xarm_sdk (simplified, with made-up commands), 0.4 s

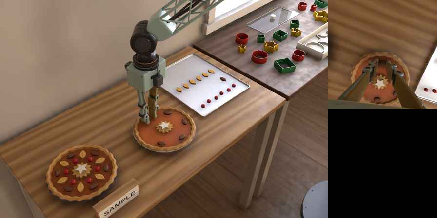R 667 -720 62, 0 0 -100, -99 -17 0, 29. Camera 1292 67 998, -49 -55 -67, -74 67 -1
arm.set_servo_cartesian([667.1, -720.3, 62.1, 179.8, 0.1, -80.1])
arm.set_gripper_position(139)

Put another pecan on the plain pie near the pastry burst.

arm.set_servo_cartesian([667.0, -720.2, 59.7, 179.8, 0.1, -80.6])
arm.set_gripper_position(211)
